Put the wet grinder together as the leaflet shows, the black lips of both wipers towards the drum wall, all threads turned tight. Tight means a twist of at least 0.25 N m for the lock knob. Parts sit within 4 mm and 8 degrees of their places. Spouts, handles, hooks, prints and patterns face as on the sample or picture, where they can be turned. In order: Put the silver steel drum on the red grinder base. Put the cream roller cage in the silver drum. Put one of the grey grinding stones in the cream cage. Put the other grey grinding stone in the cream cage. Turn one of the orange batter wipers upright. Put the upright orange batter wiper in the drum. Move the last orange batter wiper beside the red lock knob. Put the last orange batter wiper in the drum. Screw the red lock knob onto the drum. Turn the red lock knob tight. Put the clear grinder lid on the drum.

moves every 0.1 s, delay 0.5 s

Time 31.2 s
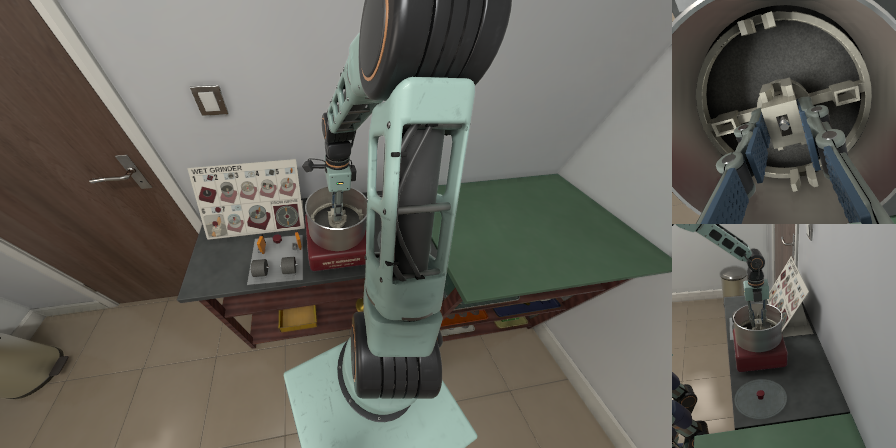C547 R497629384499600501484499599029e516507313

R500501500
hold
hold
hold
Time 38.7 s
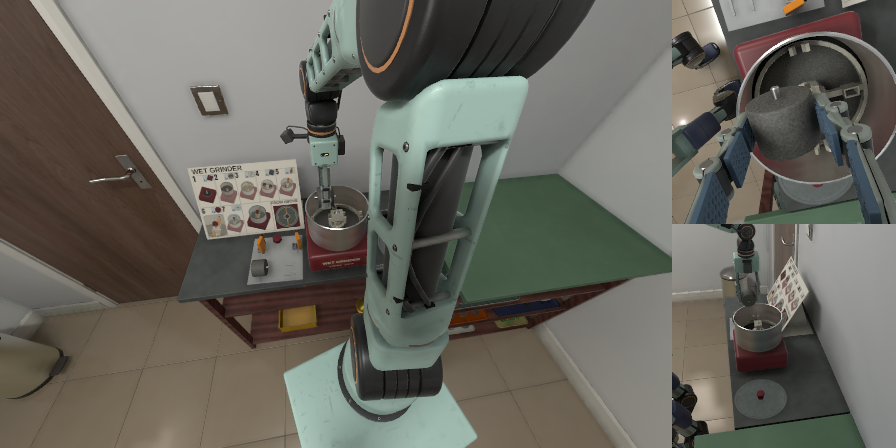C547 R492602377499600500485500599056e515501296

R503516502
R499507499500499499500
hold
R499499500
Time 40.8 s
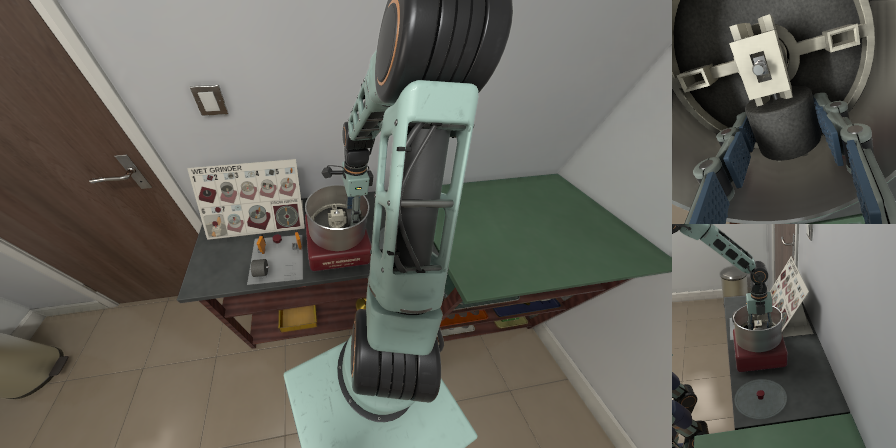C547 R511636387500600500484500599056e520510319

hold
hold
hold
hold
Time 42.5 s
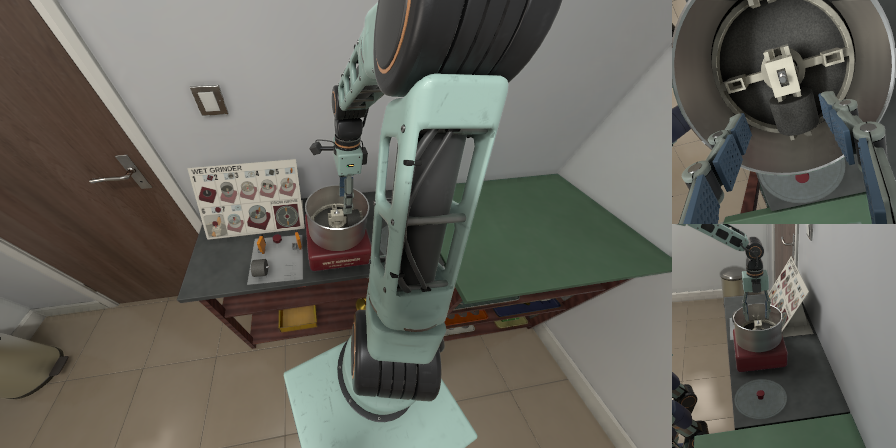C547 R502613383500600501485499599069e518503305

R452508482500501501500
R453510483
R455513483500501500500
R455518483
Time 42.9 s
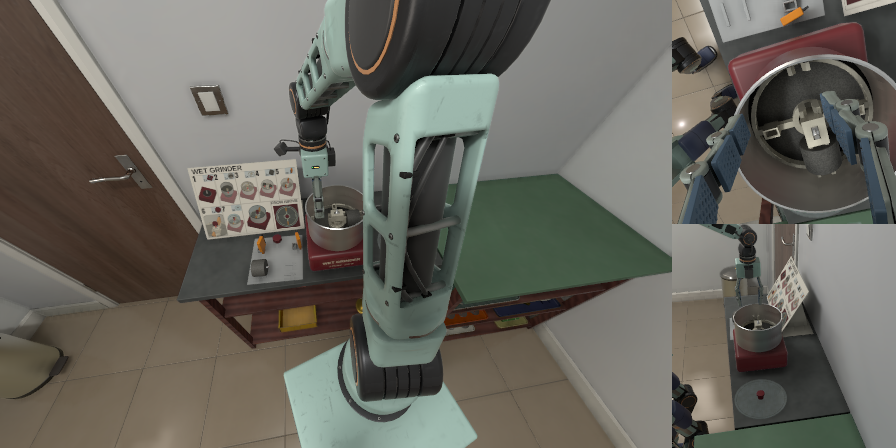C547 R481611375501600501486500599072e512502301

R457521484500501501500
R461526485500501501500
R464532486
R471539490
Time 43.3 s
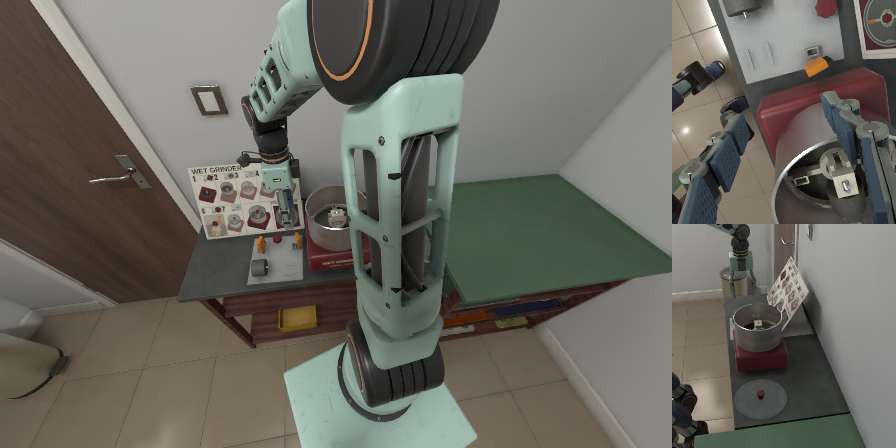C547 R460614367500600501487499599072e507503303

R477543492
R486544495
R493539498
R498530499
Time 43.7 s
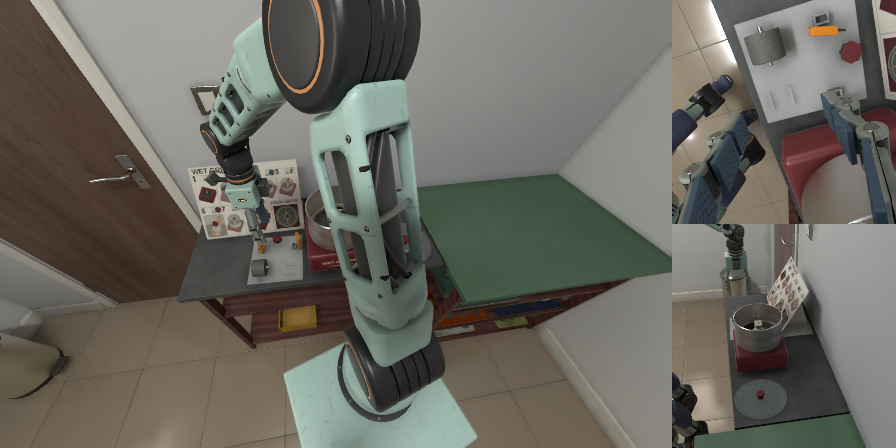C547 R441623359501600500489500599072e498508309

R500518500
R501507500
hold
R500500500
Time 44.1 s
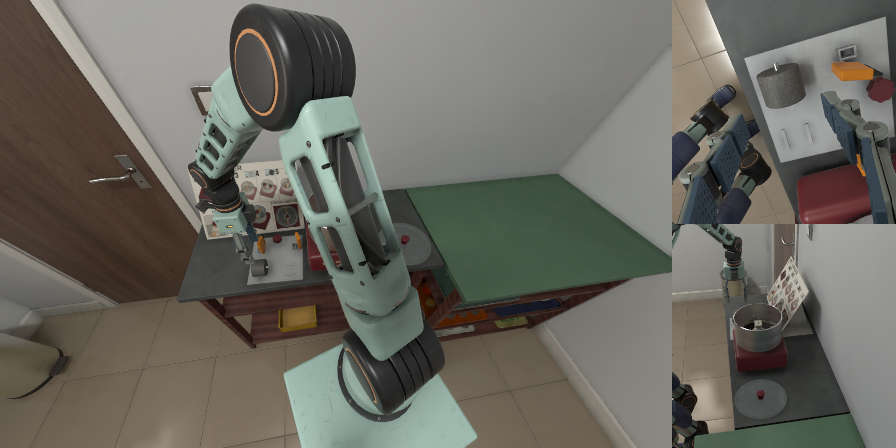C547 R431642355501600500489501599072e487515317

hold
R500501500
R500504500
R500509499
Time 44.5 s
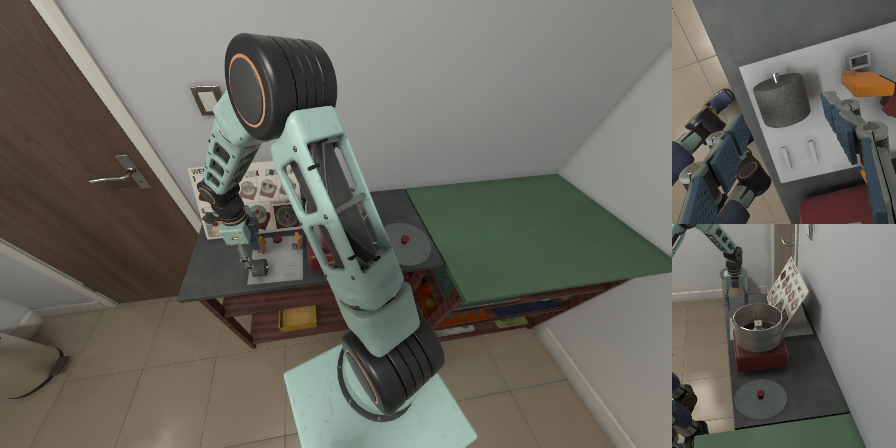C547 R430651354500600500489500599072e484519321

R500517499501499500500
R500524500
R500525500
R500521501500500500500
R500516500
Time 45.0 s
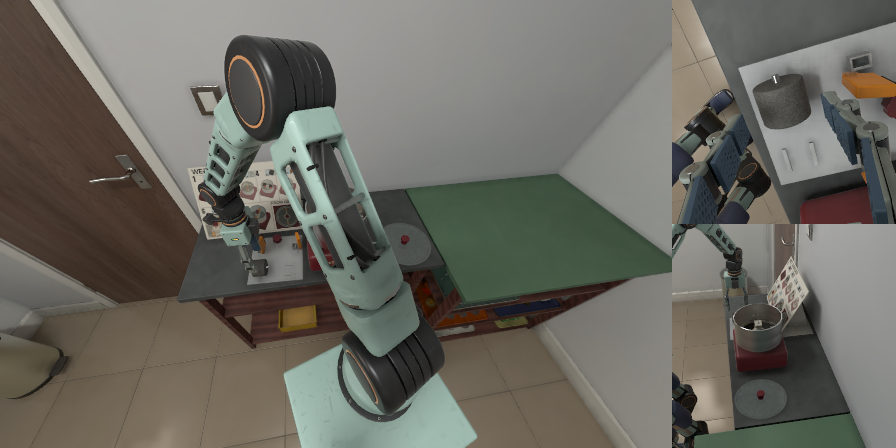C547 R430652354500600500489500599072e483520321

R500511500
R500505500
hold
hold
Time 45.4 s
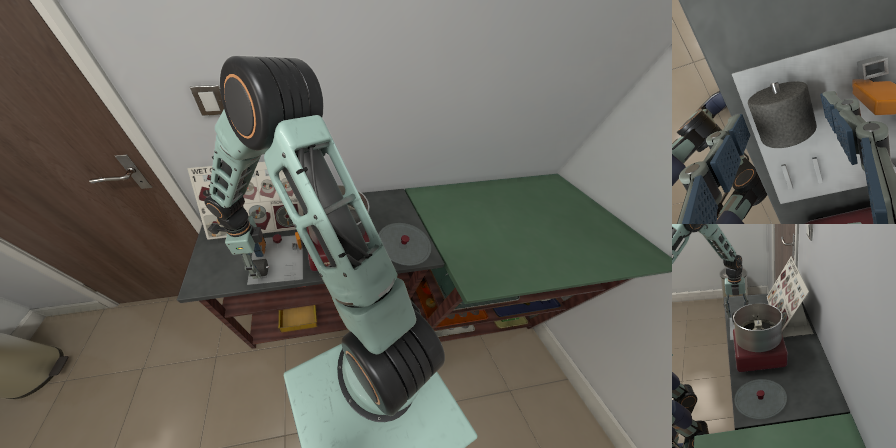C547 R430662354500600500488500599072e480524324

R500500500500500500460
R500500500500500500460
R500500500500500500460
R500500500500500500460
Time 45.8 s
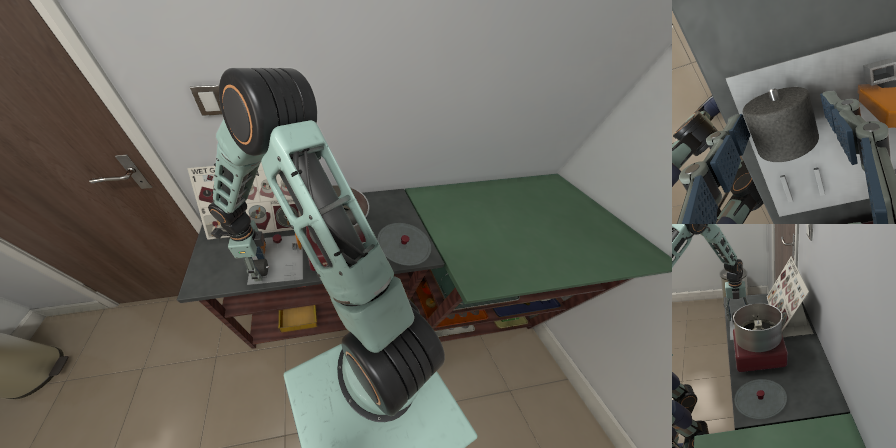C547 R430666354500600500488500599072e477527326

R500500500500500500460
R500500500500500500490
R500500500500500500490
R500500500500500500490
hold
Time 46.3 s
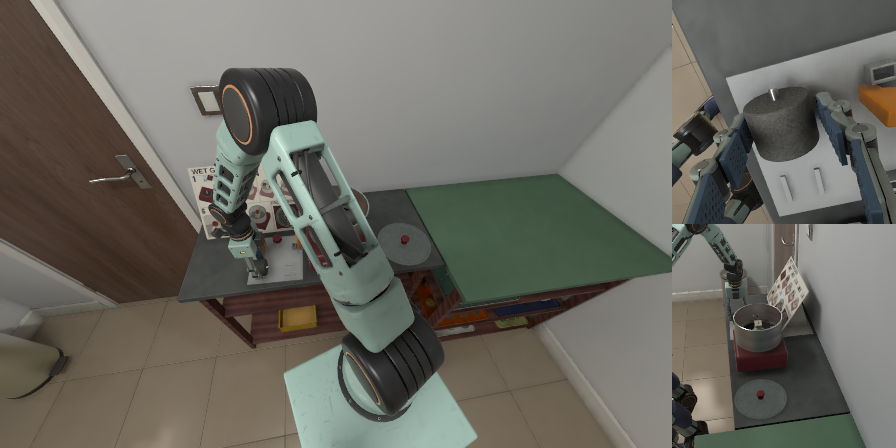C547 R430666354500600500488500599057e477527326

hold
hold
hold
R500494500
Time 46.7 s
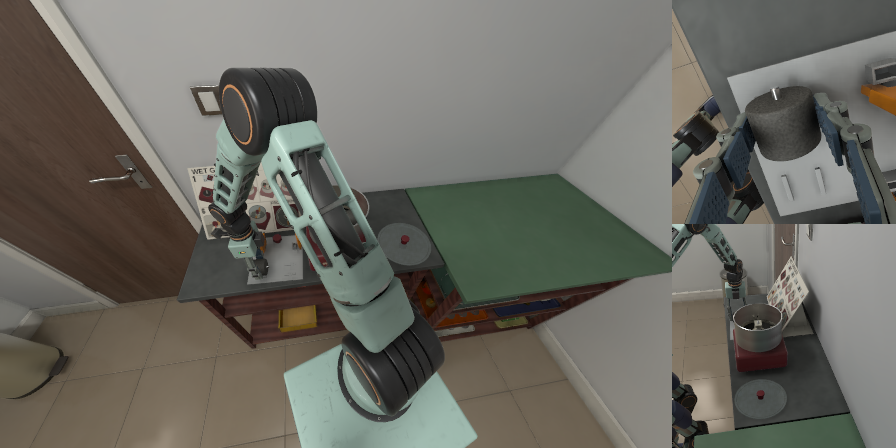C547 R430666354500600500488500599056e477527326

R500486500
R500472500
R500460500
R502452501
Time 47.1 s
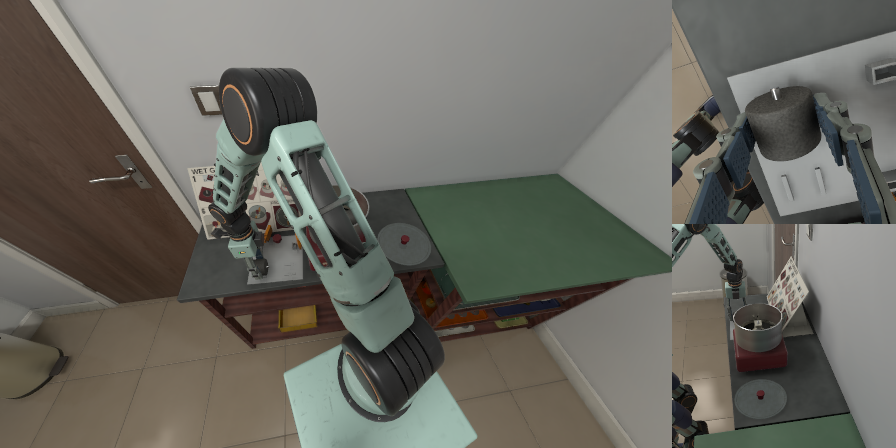C547 R430666354500600500488500599056e477527326

R504450502
R507449504
R510450504499499500500
R514452507
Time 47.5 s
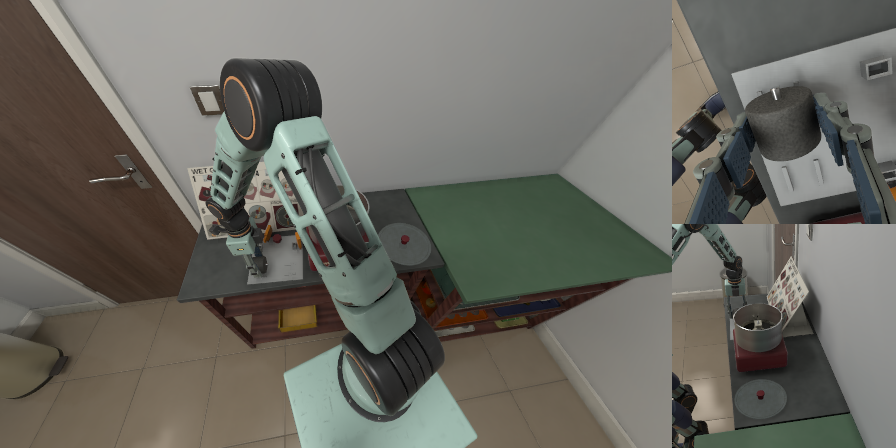C547 R430660354500600500488500599056e480523324

R518454509
R522456511500499500500
R527459513
R533466516
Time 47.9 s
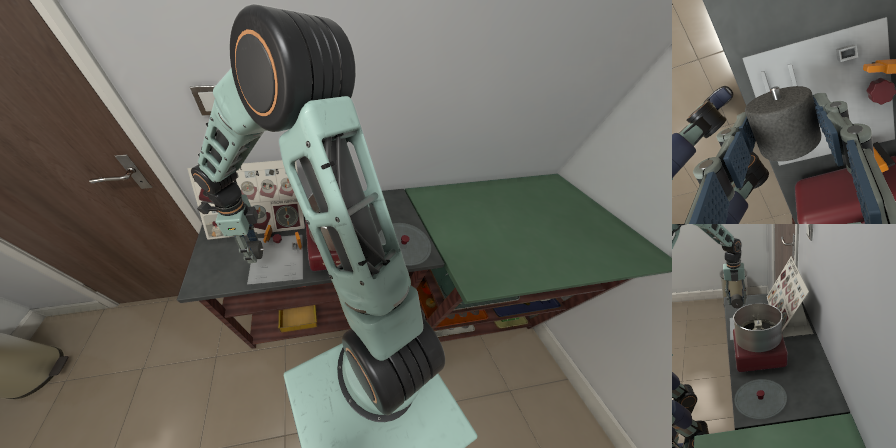C547 R432638355500600501488499599056e489513316

R537471519500499500500
R539478520
R542483522500499499500
R543490522
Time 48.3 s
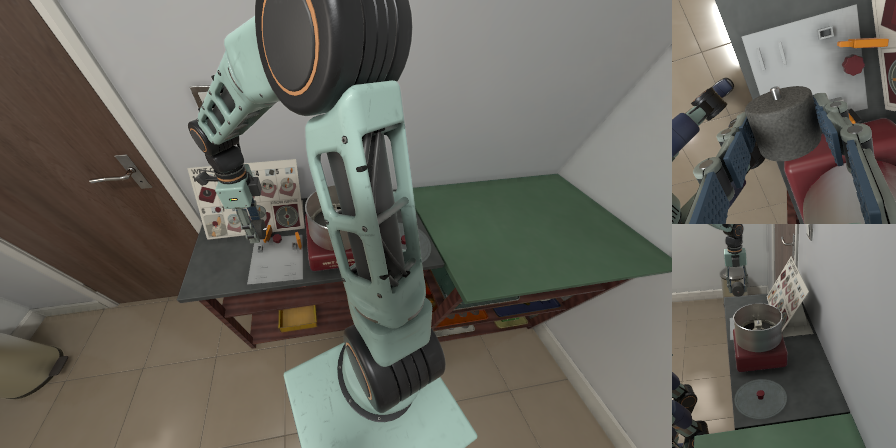C547 R440618359500600500487500599056e499506307

R544495522
R544503522500500500500
R541511521
R530522515
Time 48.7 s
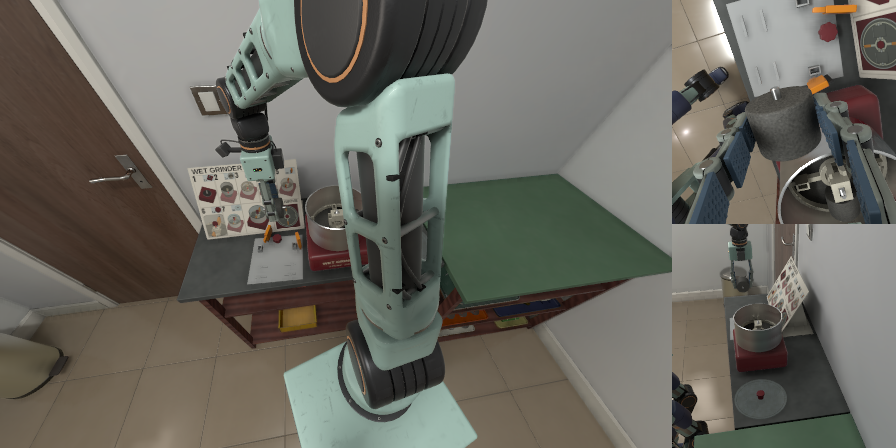C547 R456605367499600500485499599056e507503302

R519530509
R508526504
R502517501
R500507499
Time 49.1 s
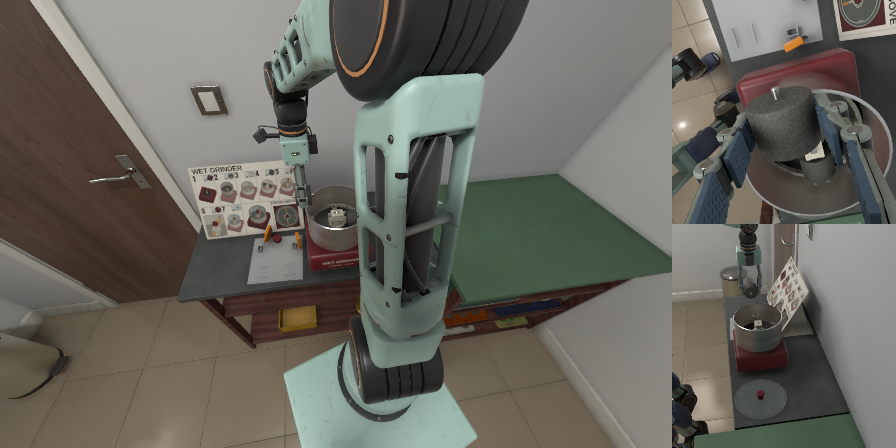C547 R475603378500600500485500599056e511503303

hold
R499498500500499500500
hold
hold
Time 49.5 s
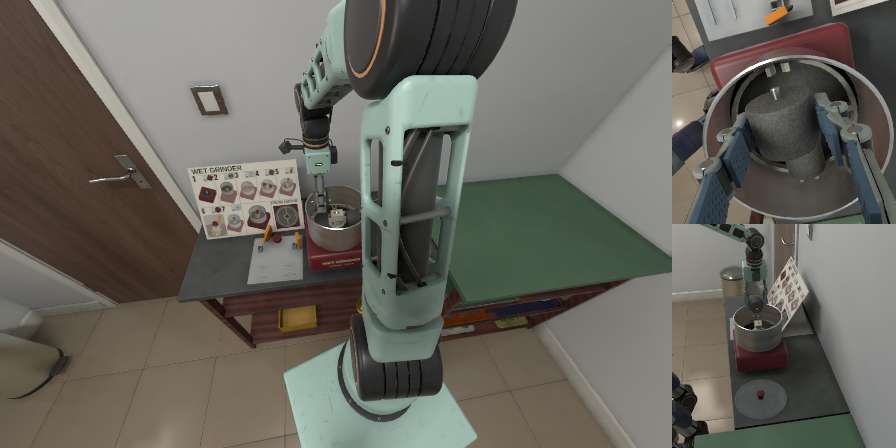C547 R485614382500600500485500599056e513505308

R499506499
R498513499
R499519500
R499523500
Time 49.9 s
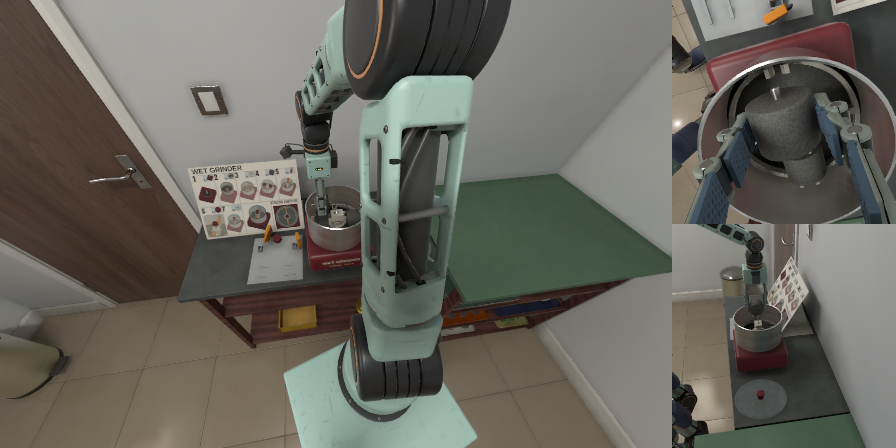C547 R485616382500600500484500599056e513505309

R500524500
R500523500
R500521500
R500519499
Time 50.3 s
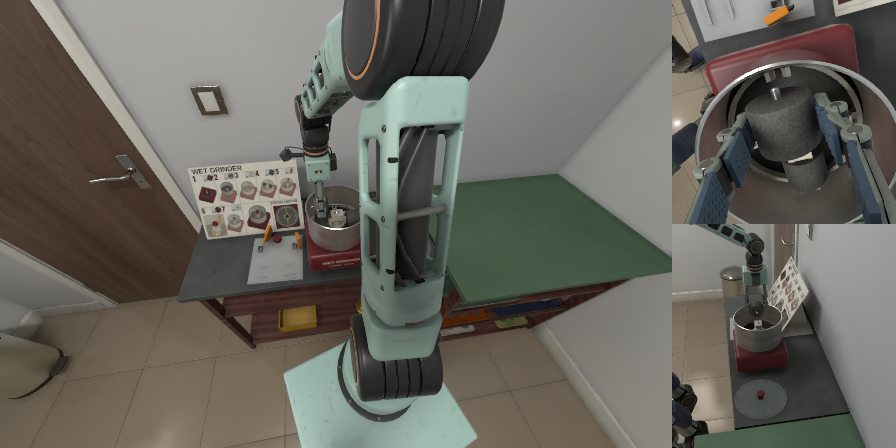C547 R484619382500600500484500599056e513506311

R500513500
R500508500
hold
hold
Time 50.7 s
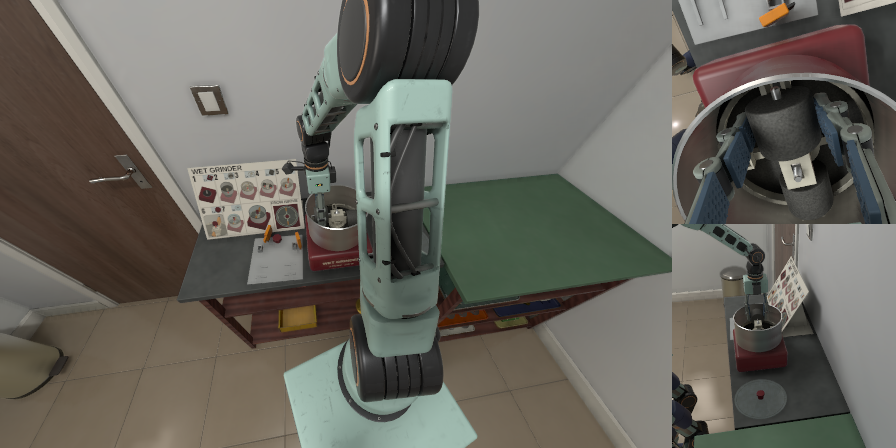C547 R484630382500600500484500599056e512509316

R500502500500500500513
hold
hold
hold
